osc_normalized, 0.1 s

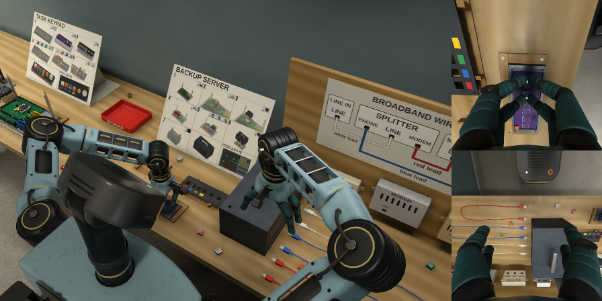R 423 -123 1072, 0 0 -100, 0 100 0, 112, tips 19 -66 131, 19 66 131, -19 66 131, -19 -66 131. L 449 255 831, 2 1 -100, -100 -1 -2, 0, tips 19 9 130, 19 -7 130, -19 -7 130, -19 7 130. Base. Camera -164 -374 1872, 61 40 -69, 54 -84 0

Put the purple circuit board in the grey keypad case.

[0.000, 0.000, 0.000, 0.000, 0.000, 0.000, -1.00, 0.000, 0.000, 0.000, 0.000, 0.000, 0.000, 0.000, 0.000, 0.000, 0.000, 0.000, 0.000, 0.000, 0.000, 0.000, 0.000, 0.000, 0.000, 1.00, 0.003, 0.084, 0.041, -0.006, -0.146, 0.080, -0.006, -0.137, 0.082, -0.006, 0.138, 0.078, 0.000, 0.000, 0.000]
